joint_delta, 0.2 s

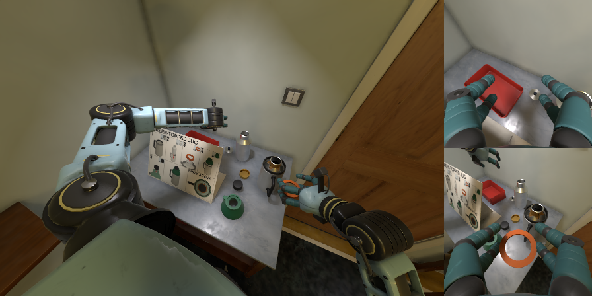R joints 21 18 -38 126 -146 72 -90, 449 48 316, 46 67 -58, 82 -57 0, 53, tips 19 -35 131, 19 34 131, -19 36 131, -19 -35 131. L joints 78 72 -92 99 -148 67 -3, 579 494 281, 56 52 -64, 68 -73 -1, 73, tips 19 45 131, 19 -44 131, -19 -44 131, -19 45 131. Torso joints 831. Base. Head 40 45. Camera 116 54 733, 54 45 -71, 64 -76 0

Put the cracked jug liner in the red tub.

R500500500500500500500501t500500500i500500500m500474494r500526494 L489510499558493441457501t500500500i500500500m500500500r500501500 B500500500 E500500
